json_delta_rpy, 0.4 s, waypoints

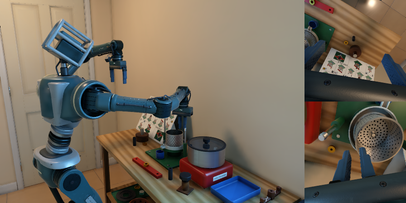R 548 -351 199, 0 0 -100, -26 96 0, 18. L 353 -15 462, 0 0 -100, 0 100 0, 110. Base. Camera -492 -1146 640, 69 69 -22, 70 -71 -2

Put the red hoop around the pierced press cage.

{"right": {"position": {"x": -64.7, "y": -43.3, "z": 49.6}, "rotation": {"roll": -0.4, "pitch": 0.2, "yaw": -2.8}}, "left": {"position": {"x": -0.3, "y": -0.1, "z": 0.1}}, "base": {"forward": -0.1, "left": 0.0, "turn_left": 0.0}}
